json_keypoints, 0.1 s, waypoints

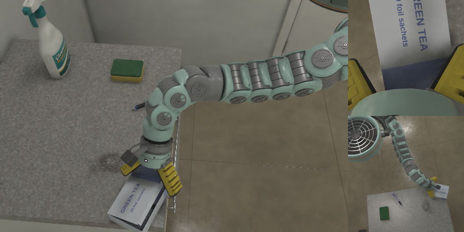R 519 -459 940, 53 -11 -84, -39 -91 -13, 87. Camera 825 -377 1680, -56 -5 -83, -8 100 0
{"arm": {"points": [455.9, -446.3, 1041.0, 540.3, -410.1, 946.9, 498.3, -507.6, 932.8]}}

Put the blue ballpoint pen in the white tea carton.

{"arm": {"points": [536.6, -352.1, 1078.8, 601.4, -339.5, 965.1, 543.1, -429.1, 972.5]}}
